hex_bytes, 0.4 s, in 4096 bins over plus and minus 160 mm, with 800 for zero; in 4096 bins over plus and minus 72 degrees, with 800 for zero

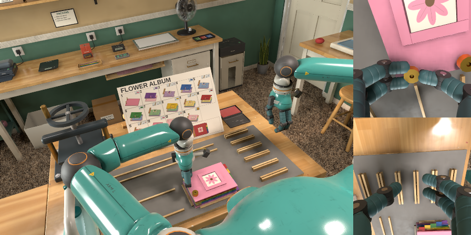R 310 610 745, -1 100 1, 34 1 -94, 30, tips 0 -24 145, 12 23 146, -12 23 147. L -31 705 592, 1 100 1, 6 1 -100, 10, tips 0 16 129, 12 -11 130, -12 -11 130. Base. Camera 1638, -6 59 81, 100 10 0

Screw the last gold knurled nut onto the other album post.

800800800800800800C388008008008008008008008008007FC8038027FF7F9D1DFFF800800800800800800800800800800800800
